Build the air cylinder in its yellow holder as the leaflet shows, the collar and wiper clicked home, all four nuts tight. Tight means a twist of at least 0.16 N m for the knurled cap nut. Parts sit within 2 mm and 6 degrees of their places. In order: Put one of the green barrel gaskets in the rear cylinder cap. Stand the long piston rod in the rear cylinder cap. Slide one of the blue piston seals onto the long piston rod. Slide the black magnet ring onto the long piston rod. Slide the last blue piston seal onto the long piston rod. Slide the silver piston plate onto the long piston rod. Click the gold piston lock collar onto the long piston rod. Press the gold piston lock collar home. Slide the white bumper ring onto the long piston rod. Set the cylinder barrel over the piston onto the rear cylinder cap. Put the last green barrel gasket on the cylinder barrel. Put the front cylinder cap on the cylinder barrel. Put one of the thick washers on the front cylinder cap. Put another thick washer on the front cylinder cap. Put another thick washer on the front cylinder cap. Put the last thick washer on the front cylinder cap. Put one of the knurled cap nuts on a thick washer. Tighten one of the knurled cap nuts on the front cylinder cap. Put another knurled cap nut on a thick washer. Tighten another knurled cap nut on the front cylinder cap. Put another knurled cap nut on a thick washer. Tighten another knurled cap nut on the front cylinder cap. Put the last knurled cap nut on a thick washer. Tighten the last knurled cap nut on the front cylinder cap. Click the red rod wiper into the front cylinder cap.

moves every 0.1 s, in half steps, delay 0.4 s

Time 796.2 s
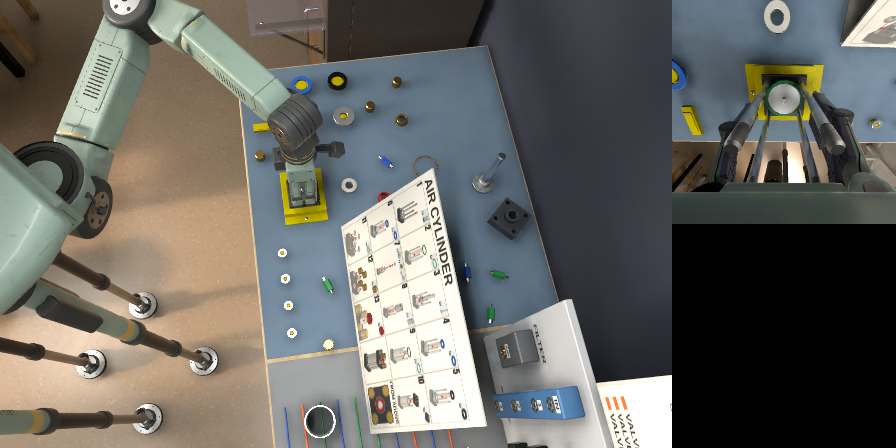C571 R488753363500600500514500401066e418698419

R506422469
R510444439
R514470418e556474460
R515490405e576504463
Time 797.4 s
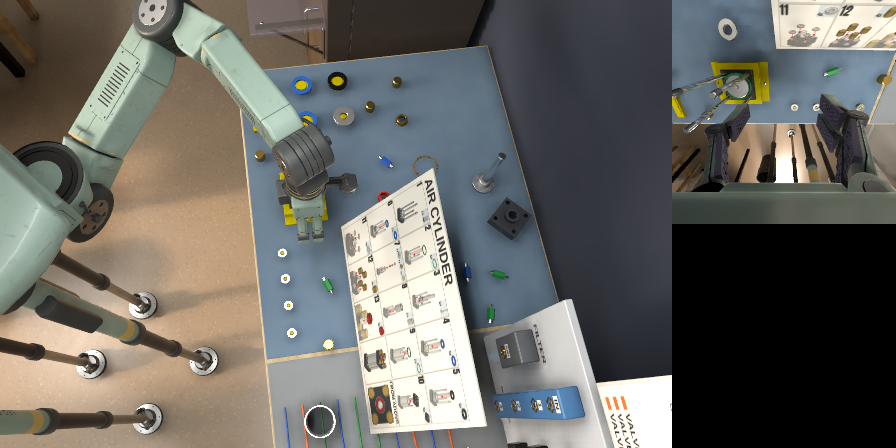C571 R493747337500600501514501401084e437693407

R500530500
hold
hold
R499498501
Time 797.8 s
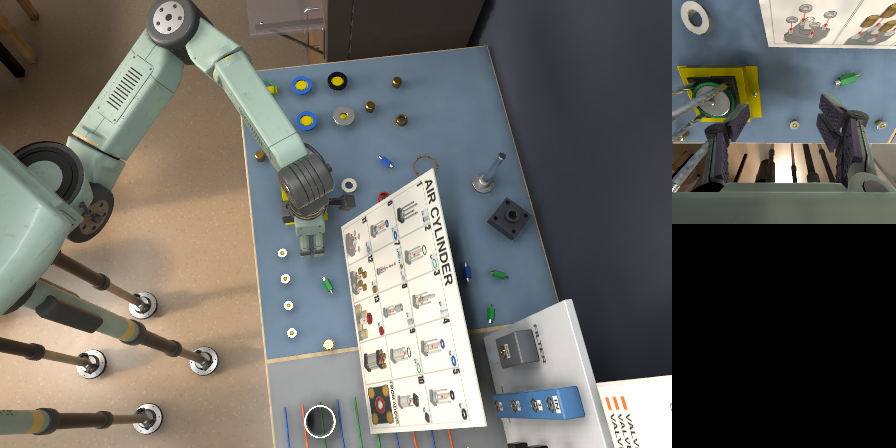C571 R493761337500600500514500401084e438700409

R499500501
R497510508
R499520516
R497524520
R497520517
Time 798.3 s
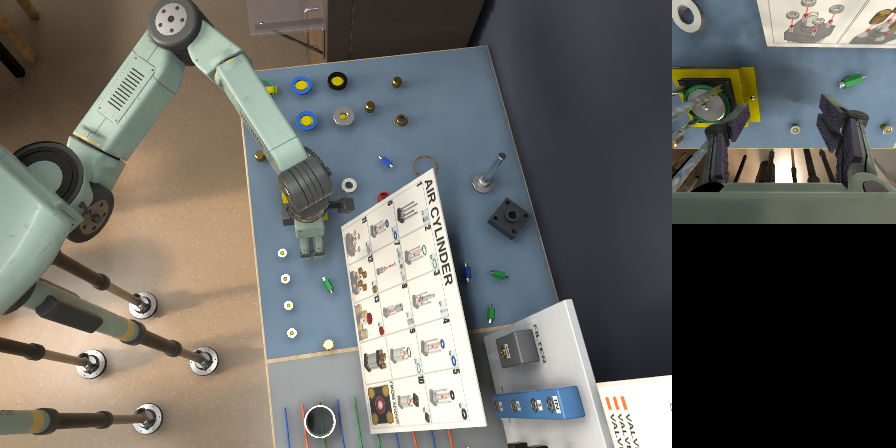C571 R493763337500600500514500401084e438701409

R499512513
R499504510
R500500508
R499500507
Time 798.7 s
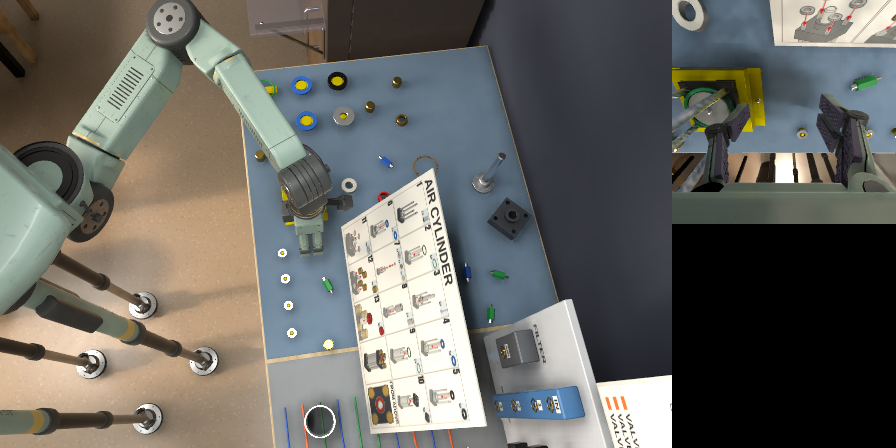C571 R492767341500600500514500401084e436703412

R500496497
R501494487
R503494486
hold
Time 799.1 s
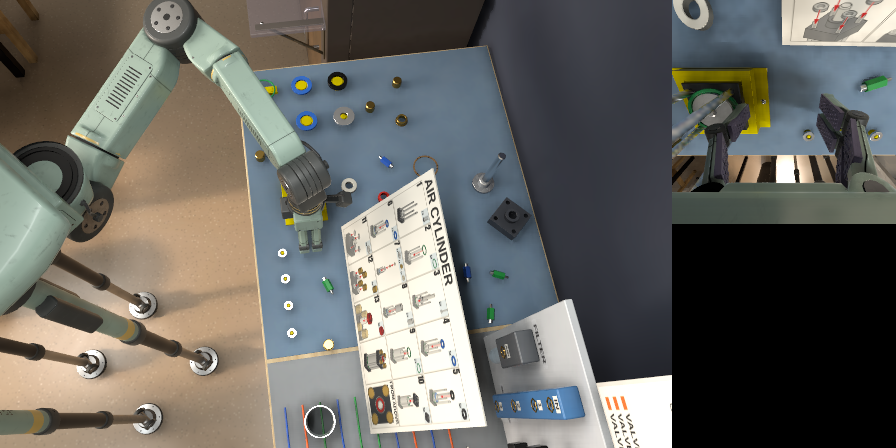C571 R492767343500600500514500401084e435703413

hold
hold
R499474501
R499444501
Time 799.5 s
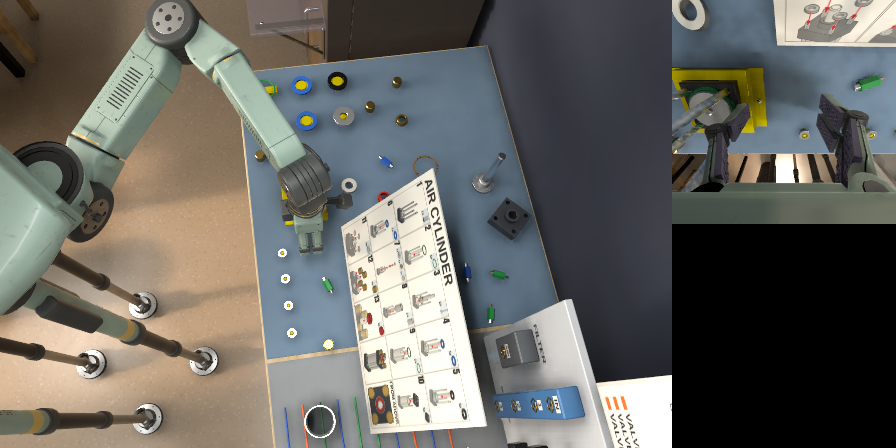C571 R492766341500600500514500401084e436702411

R497414500e491468494
R496400499
R492394500
R486390500500504500460
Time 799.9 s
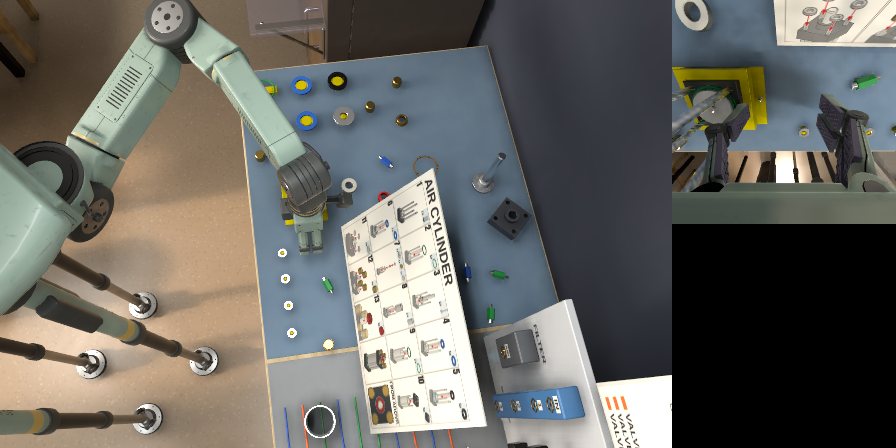C571 R492761341500600500514500401084e435700411

R477394500500506500460
R466402500501508501460
R442436499501514501460
R424476498501518501463e466502520
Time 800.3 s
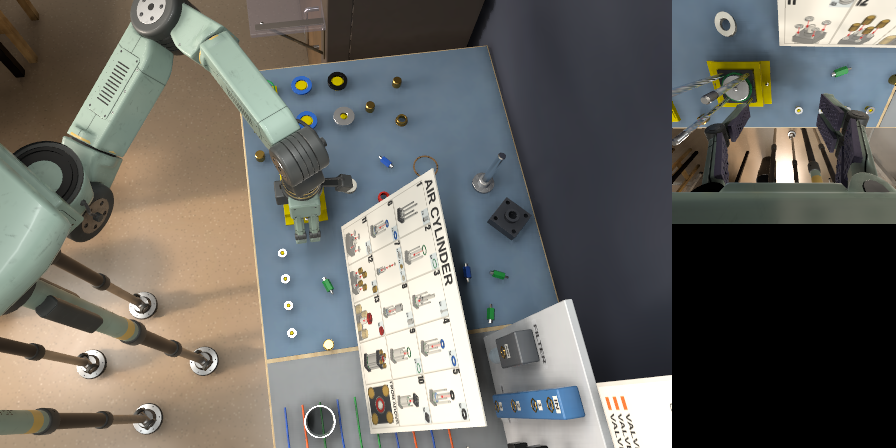C571 R490736341501600500512500401083e432691409

R428532499501516501500
R446578500500512503500
R469604500500508503500
R483608500499506501500
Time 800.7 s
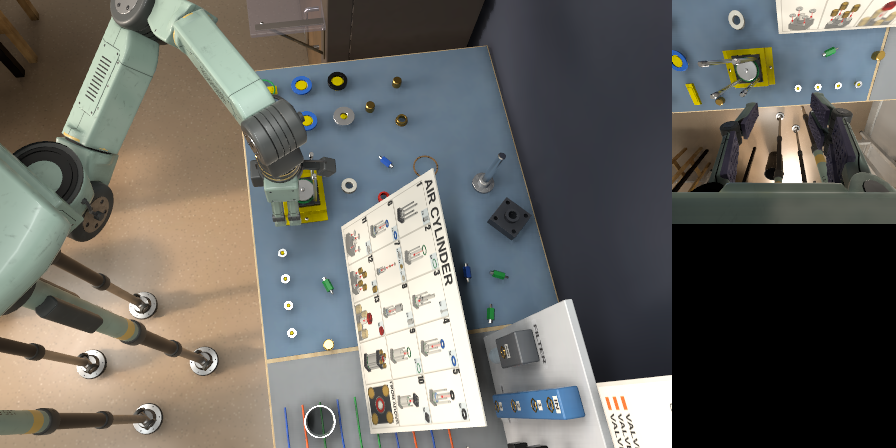C571 R479725340501600500504500400055e426686410

R489610500
R494604500e507550516
R497582500
R500558500
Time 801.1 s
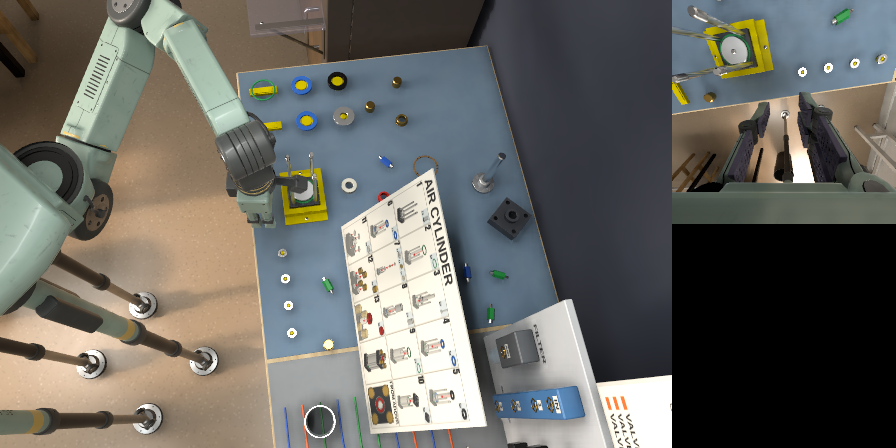C571 R472744340500600500497500400036e424695416

R500530500
R500508500
hold
hold
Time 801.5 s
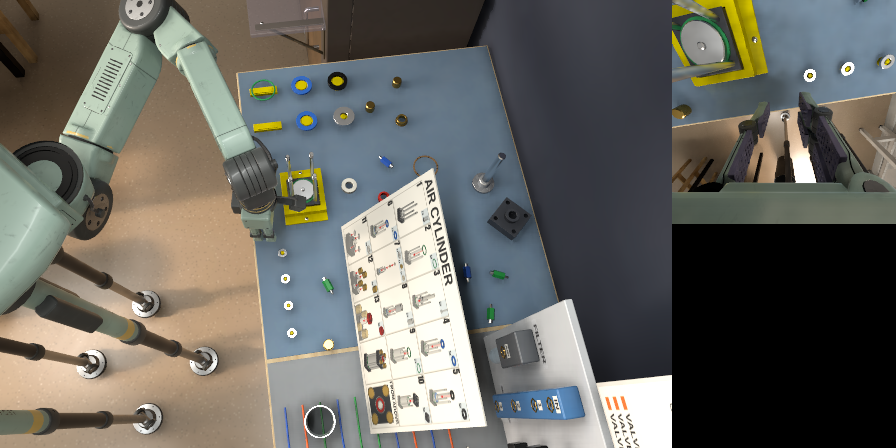C571 R471762340500600500496500400036e425703418

B501499496
B505496486
B510492471
B515487455
B518484444
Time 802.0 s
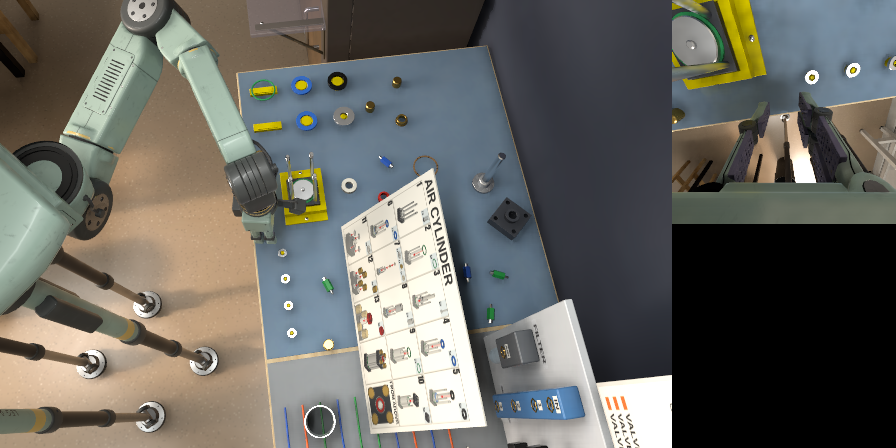C571 R471763340500600500496500400036e425703418

B520481435
B522479430
B523479429
B522481432
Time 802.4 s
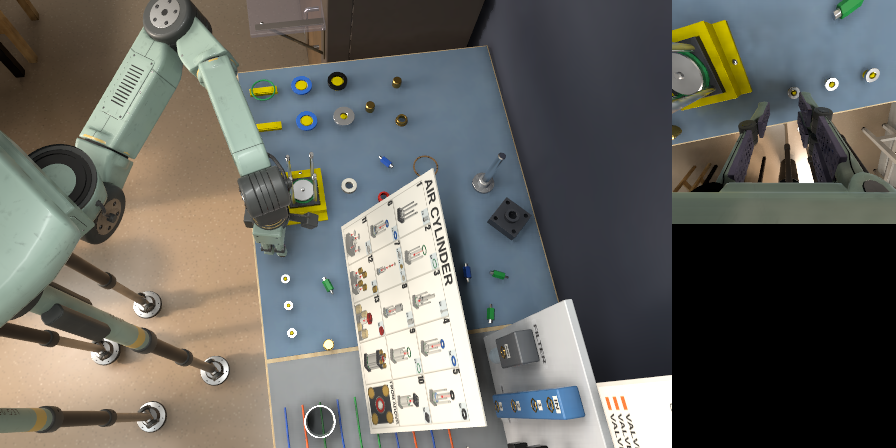C571 R480763329500600500487500401036e446703410

B519483440
B516485448
B512489461
B507494478
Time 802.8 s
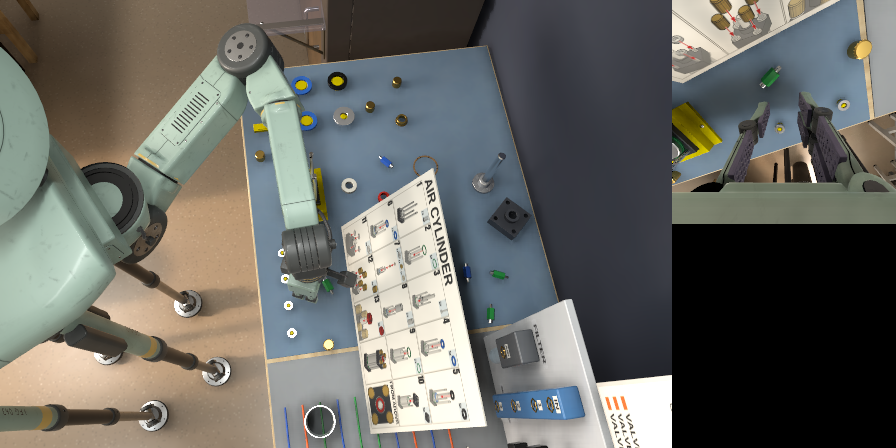C571 R499764301500600500465500406036e480703389

hold
hold
hold
hold
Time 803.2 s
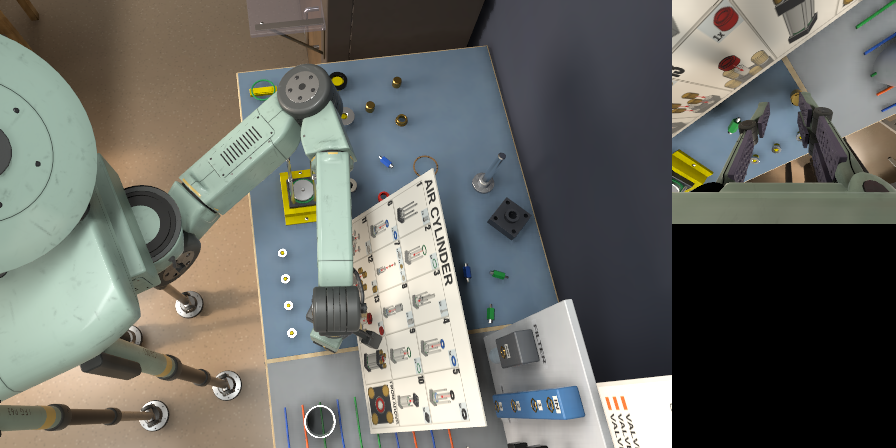C571 R506764285500600500454500411036e498703374

hold
R503490525
R505480555500502500500
R507468583500504500500
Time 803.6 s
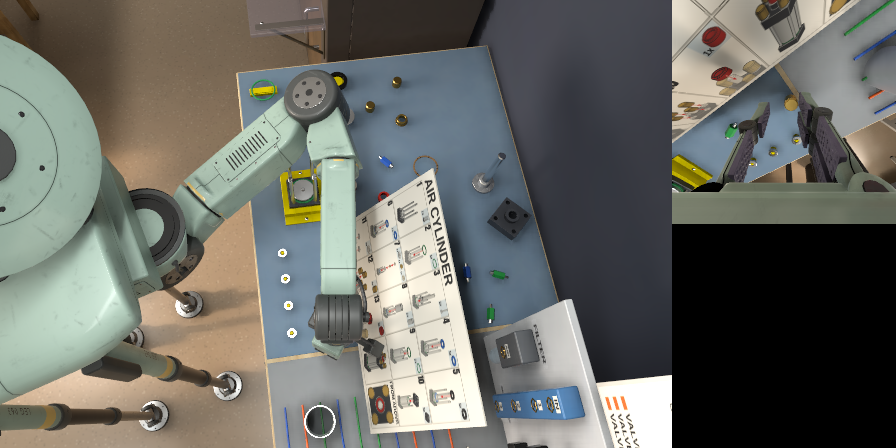C571 R506763284500600500454500411036e497703374

R506464596500504500500
R508462603500504500500
R509460607501504501500
R510460606501504501500e403490553
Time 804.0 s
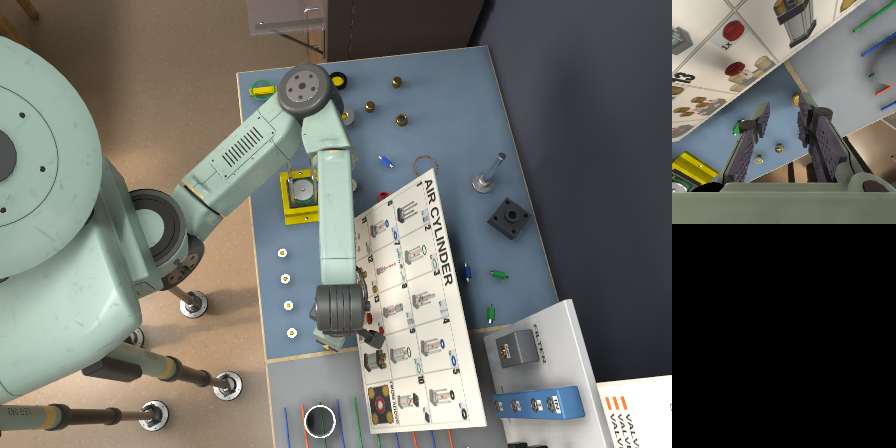C571 R506760292500600500453500412036e489704383

R509462605501504501500e398476543
R510462603503504500500e398464532
R516460606503504500500e411476524
R522460603500504500500e424478515
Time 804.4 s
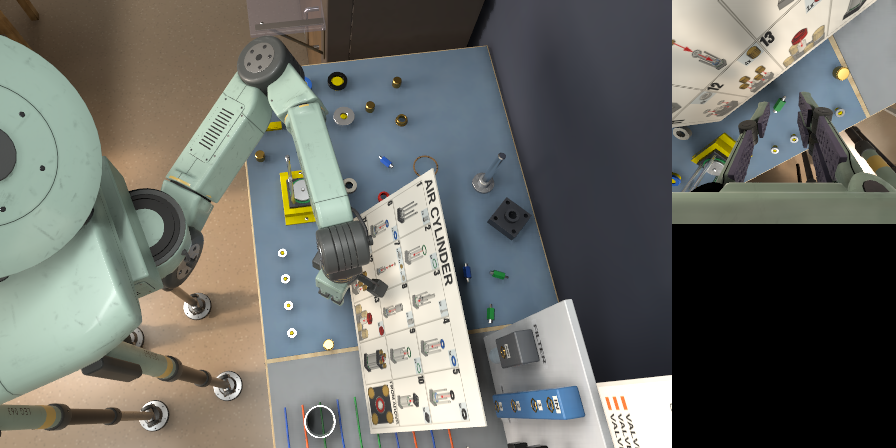C571 R508752314500600499451499413036e469705397

R529460602500504500500e438474506
R539460597503504500500e462480502
R550462592503504500500e492494500
R565466587503504500500e516496496
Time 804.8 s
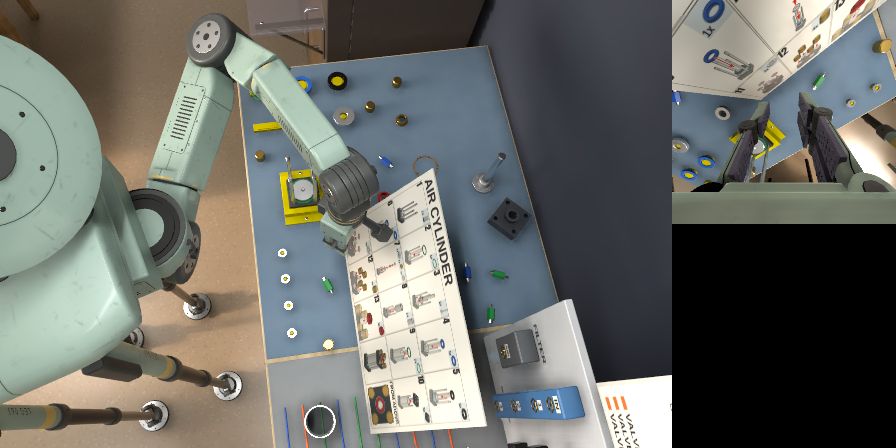C571 R510744335500600500448500415036e450700402

R578472577501504499500
R591480562501504499500
R599486550503504500500
R606492540503504500500
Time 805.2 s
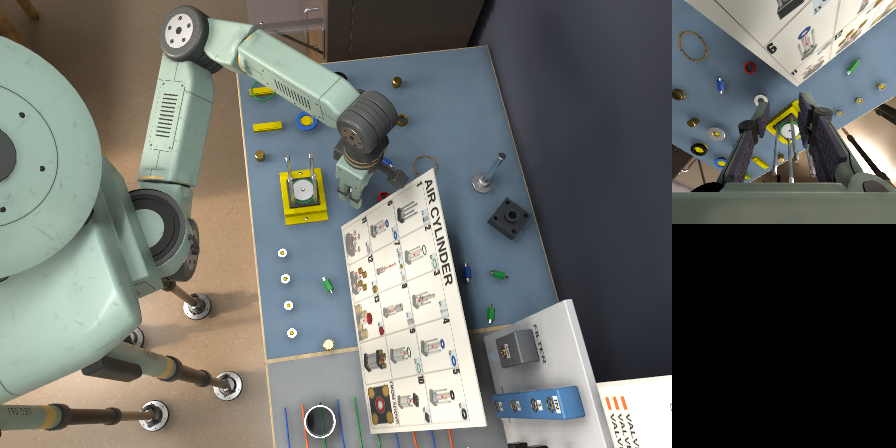C571 R519735356500600499445499416036e446698402

R610498531501504499500
R615500521503504497500
R617502512503504497500
R619502502
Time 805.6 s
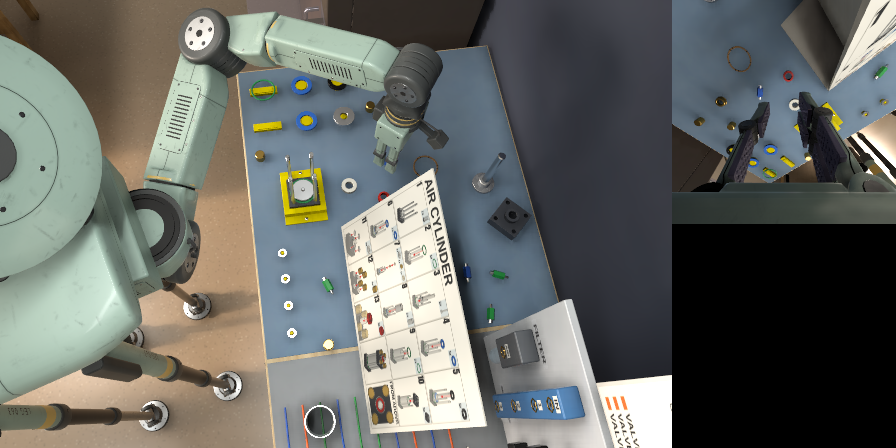C571 R540731370499600499443499418036e460697398

R620502495
R616504488
R612506484
R586514484
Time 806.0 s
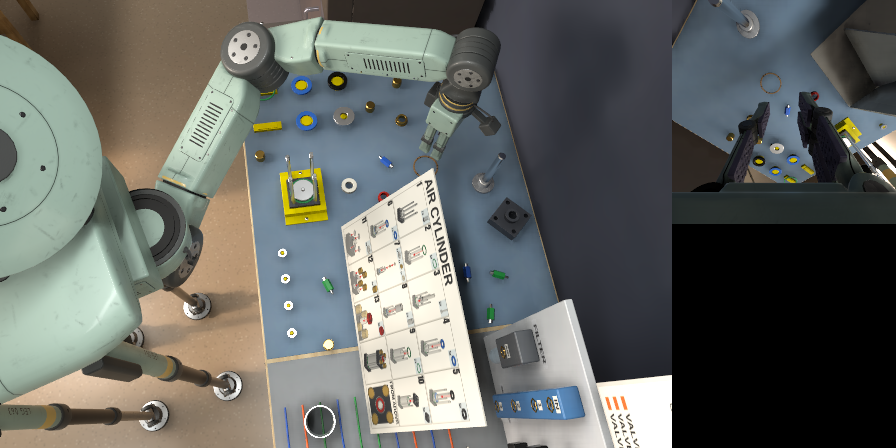C571 R564731374499600499441498420036e479697388

R559520488503502497500
R531516494
hold
hold
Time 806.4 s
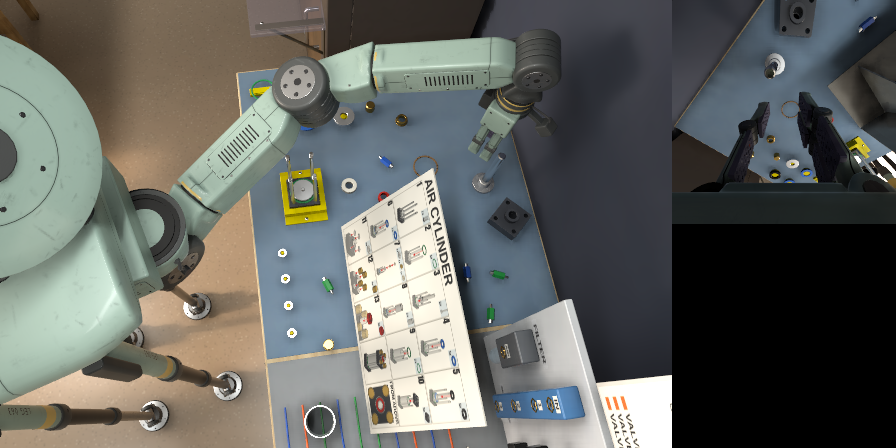C571 R585732372499600499440498420036e499698369

hold
R501522499
R503544497
R501562499
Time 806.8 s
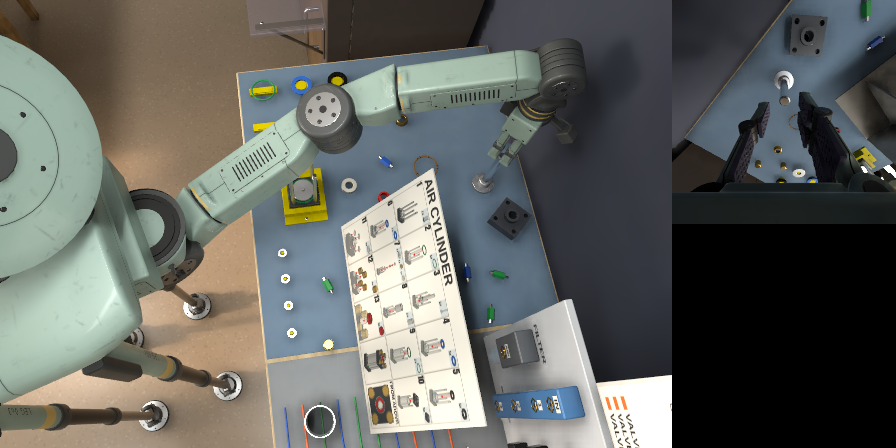C571 R589734372500600500440500420036e503699365

R501564499
R499558499
R499544499500500500471
R500528500
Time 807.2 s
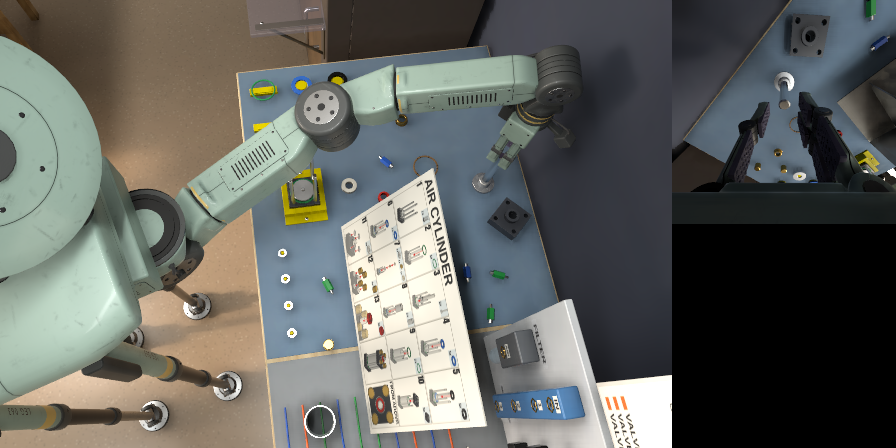C571 R589742371500600500440500420036e501702368

hold
hold
R500500500
hold
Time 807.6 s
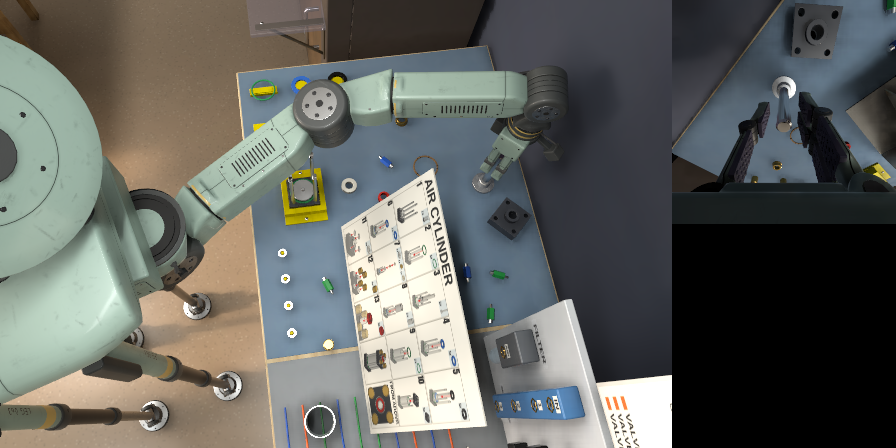C571 R589751371500600500440500420034e500707372

hold
R500488500
R499472499
R486442497
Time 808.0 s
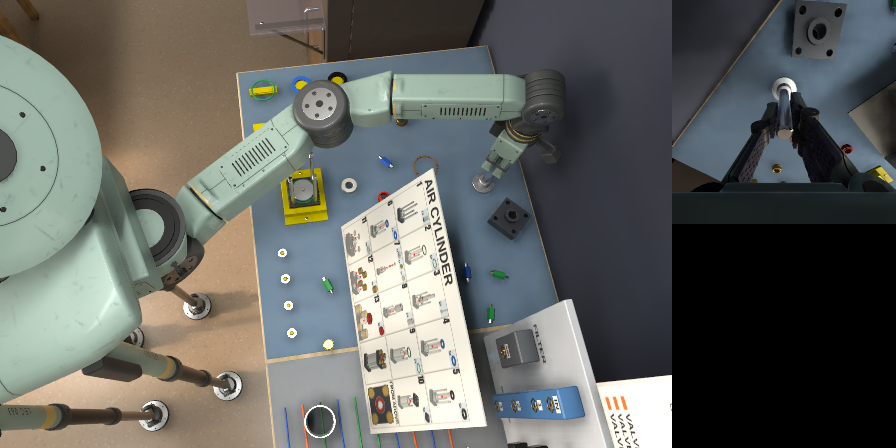C571 R589752371500600500440500420015e500707372

R470420496
R442424496
R418440495
R404454495
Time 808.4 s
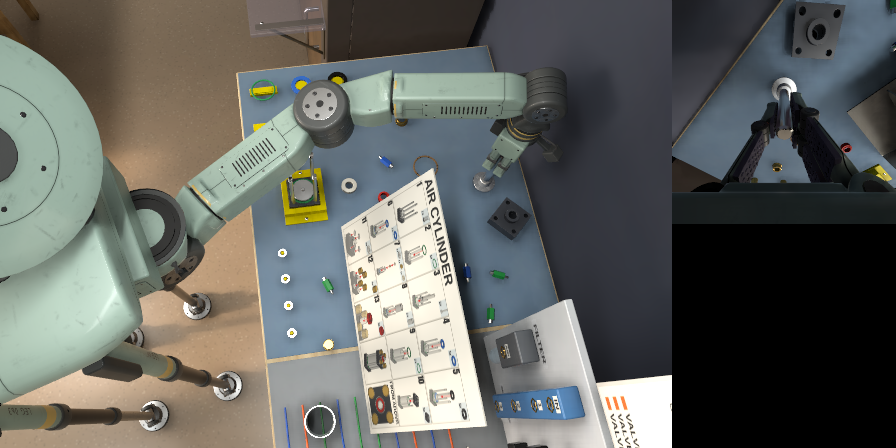C571 R589748371500600500440500420014e500704372

R400460493
R398464492
R398464492
R395462492e421490543
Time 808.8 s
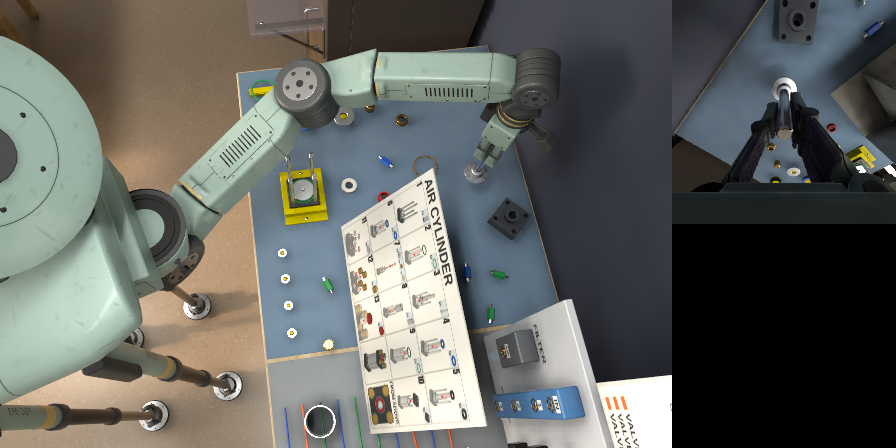C571 R573733370501600501440501420014e487697383

R395462492
R397462493
R398462492
R397462493
